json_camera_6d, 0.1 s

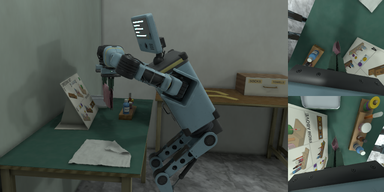R -263 -88 1749, -2 97 22, 95 -5 30, 3. L -196 -43 1555, -2 98 22, -95 5 -30, 2. Base. Camera 1316, 3 -97 -22
{"right": {"position": [-0.263, -0.088, 1.749], "rotation": [-0.305, -0.220, 0.927, 0.952, -0.046, 0.303], "gripper": 0.003}, "left": {"position": [-0.196, -0.043, 1.555], "rotation": [0.305, 0.214, -0.928, -0.952, 0.049, -0.301], "gripper": 0.002}, "base": [0.000, 0.000, 0.000]}

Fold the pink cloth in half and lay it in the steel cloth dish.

{"right": {"position": [-0.284, -0.096, 1.780], "rotation": [-0.375, -0.220, 0.901, 0.927, -0.060, 0.371], "gripper": 0.006}, "left": {"position": [-0.201, -0.049, 1.588], "rotation": [0.375, 0.210, -0.903, -0.927, 0.066, -0.370], "gripper": 0.002}, "base": [0.000, 0.000, 0.000]}
